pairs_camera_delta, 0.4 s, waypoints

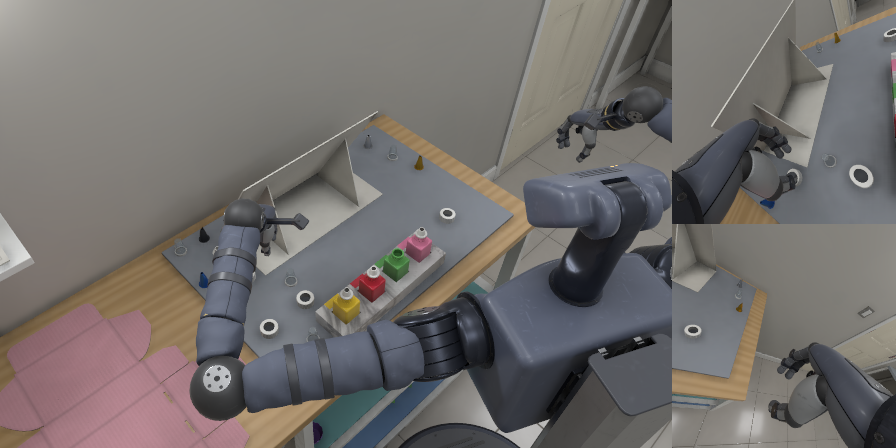R 568 -178 1346, -1 67 74, -39 -68 62, 41, tips 15 19 124, 24 75 126, 6 75 126, -10 40 66, -21 39 59. L -150 42 1238, 0 67 74, -3 74 -67, 28, tips 15 -25 124, 23 -68 125, 6 -68 125, -10 -40 66, -21 -39 60. Base. Camera 1985, 1 -67 -74

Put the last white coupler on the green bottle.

R: position x=+0 y=+0 z=+0 grip=+1 thumb thumb_x=+0 thumb_y=-1 thumb_z=+0 index index_x=+0 index_y=+0 index_z=+0 middle middle_x=+0 middle_y=+0 middle_z=+0 ring ring_x=+0 ring_y=+0 ring_z=-1 little little_x=+0 little_y=+0 little_z=+0 | L: position x=-142 y=-3 z=+26 rotation rx=+0.1 ry=-10.8 rz=-12.8 grip=-1 thumb thumb_x=+0 thumb_y=+0 thumb_z=+0 index index_x=+0 index_y=-1 index_z=+0 middle middle_x=+0 middle_y=+1 middle_z=+0 ring ring_x=+0 ring_y=+0 ring_z=-1 little little_x=+0 little_y=+0 little_z=+0 | base forward=+0 left=+0 turn_left=+0.0
